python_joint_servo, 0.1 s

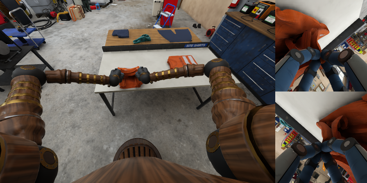R joints 36 81 -117 108 9 -67 13, 817 -103 140, 84 2 -54, -3 100 0, 0, tips 0 -8 179, 13 -1 175, -2 11 180, -12 2 179. L joints 37 84 -120 110 10 -68 17, 813 133 141, 84 2 -54, -2 100 0, 5, tips 0 12 179, 13 -1 179, 0 -13 180, -13 -2 180. Torso joints 395. Base. Head -5 55. Camera 111 -6 808, 57 -5 -82, -9 -100 0
right.servo_j([0.629, 1.419, -2.044, 1.890, 0.164, -1.172, 0.220])
right.gripper.move(0.000)
right.move_thumb(0.000, -0.008, 0.179)
right.move_index(0.013, -0.001, 0.175)
right.move_middle(-0.002, 0.011, 0.180)
right.move_ring(-0.012, 0.002, 0.179)
left.servo_j([0.646, 1.471, -2.095, 1.913, 0.169, -1.185, 0.302])
left.gripper.move(0.005)
left.move_thumb(0.000, 0.012, 0.179)
left.move_index(0.013, -0.001, 0.179)
left.move_middle(0.000, -0.013, 0.180)
left.move_ring(-0.013, -0.002, 0.180)
torso.move(0.395)
base.move(0.000, 0.000, 0.000)
head.move(-0.087, 0.958)

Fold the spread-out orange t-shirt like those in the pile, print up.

right.servo_j([0.647, 1.367, -2.098, 1.937, 0.040, -1.233, 0.277])
right.move_thumb(0.000, 0.023, 0.156)
right.move_index(-0.021, 0.000, 0.148)
right.move_middle(0.000, -0.034, 0.142)
right.move_ring(0.030, 0.000, 0.144)
left.servo_j([0.668, 1.418, -2.143, 1.962, 0.055, -1.249, 0.348])
left.gripper.move(0.000)
left.move_thumb(0.000, -0.020, 0.156)
left.move_index(-0.031, 0.000, 0.143)
left.move_middle(0.000, 0.032, 0.142)
left.move_ring(0.032, 0.000, 0.142)
head.move(-0.089, 0.959)
